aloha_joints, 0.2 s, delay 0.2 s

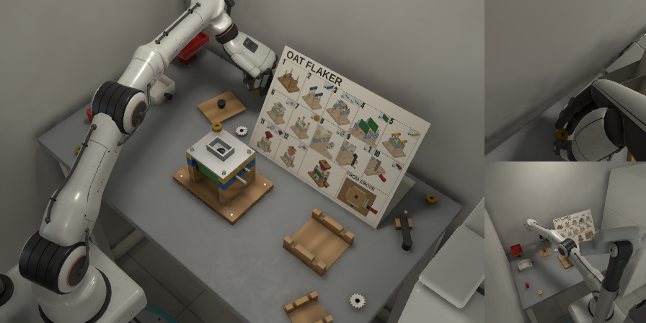R joints -17 54 43 -68 98 62, 819 91 907, 0 -1 -100, 35 -94 0, 17, tips 20 47 177, 34 85 178, 8 86 178, -14 60 80, -31 60 72. Torso joints 418. Base. Camera -110 -724 2101, 45 43 -78, 67 -74 -2
[-0.293, 0.944, 0.758, -1.181, 1.717, 1.074, 0.12, 0.020, 0.047, 0.177, 0.034, 0.085, 0.178, 0.008, 0.086, 0.178, -0.014, 0.060, 0.080, -0.031, 0.060, 0.072, 0.418, 0.000, 0.000, 0.000]

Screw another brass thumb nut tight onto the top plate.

[-0.315, 0.701, 0.946, -1.155, 1.679, 0.972, 0.01, 0.022, 0.063, 0.173, 0.033, 0.076, 0.176, 0.008, 0.079, 0.175, -0.015, 0.061, 0.079, -0.031, 0.060, 0.072, 0.418, 0.000, 0.000, 0.000]
